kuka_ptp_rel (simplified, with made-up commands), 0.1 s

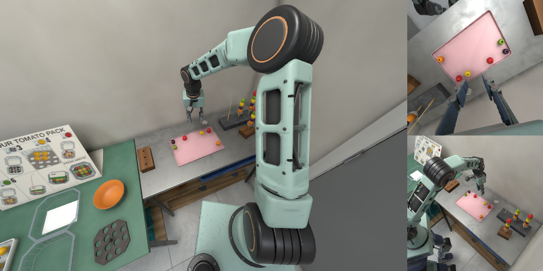R joints -6 39 33 93 -29 51 36, 517 266 167, 9 2 -100, -24 97 0, 43. Torso joints 407. Camera -6 146 716, 60 8 -79, 14 -99 0

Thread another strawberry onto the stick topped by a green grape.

PTP_REL {A1 -2.90, A2 1.85, A3 -1.16, A4 -0.47, A5 -1.04, A6 -1.21, A7 2.51}
